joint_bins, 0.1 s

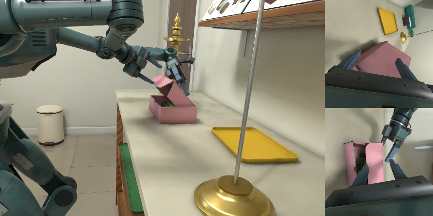R joints 98 8 -107 107 29 -70 9, 513 95 971, 82 30 -49, 46 17 87, 60. L joints 73 24 -64 37 121 -76 -30, 647 131 917, 9 -82 -56, -56 -51 66, 100. Torso joints 352. Base. Camera 299 -888 1096, 24 94 -25, 97 -24 6

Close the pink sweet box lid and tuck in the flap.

128 128 128 128 128 128 128 138 126 123 128 126 126 131 128 232 128 128 128 128
